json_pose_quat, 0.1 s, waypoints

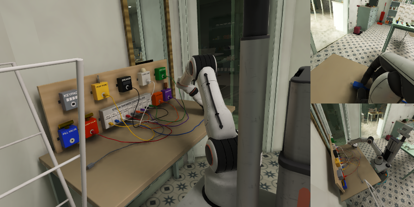R 380 -565 -1, 4 -42 -91, -100 -8 0, 1, tips 24 50 153, 26 83 156, 9 62 91, -14 58 81, -30 58 73. Base. Camera -176 591 485, 65 -70 -30, -75 -65 -10
{"arm": {"position": [0.380, -0.565, -0.001], "rotation": [0.145, 0.716, -0.664, 0.160], "gripper": 0.001, "thumb": [0.024, 0.050, 0.153], "index": [0.026, 0.083, 0.156], "middle": [0.009, 0.062, 0.091], "ring": [-0.014, 0.058, 0.081], "little": [-0.030, 0.058, 0.073]}, "base": [0.000, 0.000, 0.000]}

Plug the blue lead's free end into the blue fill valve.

{"arm": {"position": [0.389, -0.530, 0.029], "rotation": [0.146, 0.719, -0.662, 0.156], "gripper": 0.000, "thumb": [0.025, 0.054, 0.152], "index": [0.026, 0.077, 0.153], "middle": [0.009, 0.063, 0.090], "ring": [-0.014, 0.060, 0.080], "little": [-0.030, 0.059, 0.072]}}
